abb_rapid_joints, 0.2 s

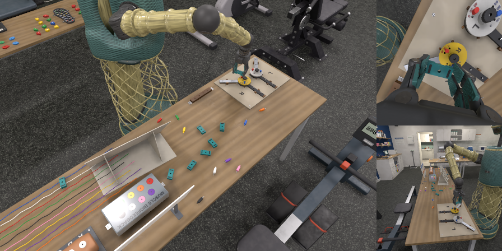R joints 113 16 46 101 -70 -51 -7, 713 3 111, 0 0 -100, 97 -23 0, 55. Torso joints 688. Base. Camera 770 -1349 1232, -17 59 -79, 96 29 0
MoveAbsJ [113.3,16.1,45.7,101.3,-70.0,-51.4,-7.5], vmax, fine, tool0;
g_MoveTo 55.2;
Set_torso [688.1];
Set_base [0.0,0.0,0.0];

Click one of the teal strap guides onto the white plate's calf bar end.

MoveAbsJ [111.0,11.2,48.7,95.8,-68.8,-53.3,-11.2], vmax, fine, tool0;
g_MoveTo 45.5;
Set_torso [687.2];
